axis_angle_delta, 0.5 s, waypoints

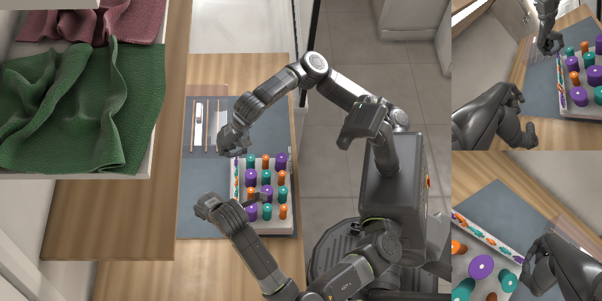R 570 14 949, -31 -5 -95, 92 23 -31, 0, tips 18 37 107, 19 54 108, 7 45 63, -10 43 56, -22 42 51. L 565 273 1025, 0 0 -100, -71 71 0, 27, tips 16 -18 107, 16 -76 108, 6 -43 74, -10 -40 66, -21 -39 60. Base. Camera 345 879 2328, 16 -53 -83, -97 -24 -3

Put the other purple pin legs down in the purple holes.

right position: 0.0 0.0 0.0; gripper: 0.4; thumb: 0.0 -0.4 0.0; index: -0.1 0.7 0.0; middle: 0.0 -0.1 0.4; ring: 0.0 -0.1 0.1; little: 0.0 -0.1 0.1
left position: 0.0 0.0 0.0; gripper: 2.7; thumb: 0.0 0.1 0.0; index: 0.0 0.0 0.0; middle: 0.0 0.0 0.0; ring: 0.0 -0.1 -0.1; little: 0.0 0.0 0.0
base: 0.0 0.0 0.0
